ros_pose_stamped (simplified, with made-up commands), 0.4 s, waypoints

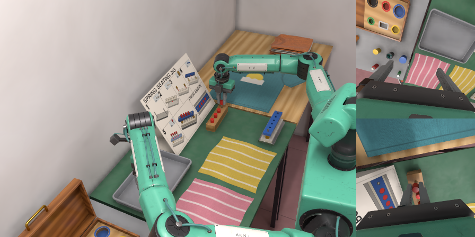R 560 -598 73, -1 1 -100, -99 15 1, 17. L 624 99 260, 0 0 -100, 0 -100 0, 110. Base. Camera 171 901 1200, 30 -73 -62, -94 -33 -6
right_pose: {position: {x: 0.5600, y: -0.5981, z: 0.0725}, orientation: {x: 0.651, y: -0.759, z: -0.004, w: 0.000}}
right_gripper: {position: 0.0167}
left_pose: {position: {x: 0.6242, y: 0.0991, z: 0.2598}, orientation: {x: -1.000, y: 0.000, z: 0.001, w: 0.001}}
left_gripper: {position: 0.1100}
base: {forward: 0.0000, left: 0.0000, turn_left: 0.000}

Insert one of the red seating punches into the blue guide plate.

right_pose: {position: {x: 0.5426, y: -0.5947, z: 0.1323}, orientation: {x: 0.655, y: -0.755, z: -0.007, w: 0.003}}
right_gripper: {position: 0.0134}
left_pose: {position: {x: 0.6243, y: 0.0994, z: 0.2594}, orientation: {x: -1.000, y: 0.000, z: 0.000, w: 0.000}}
base: {forward: -0.0001, left: 0.0001, turn_left: 0.001}
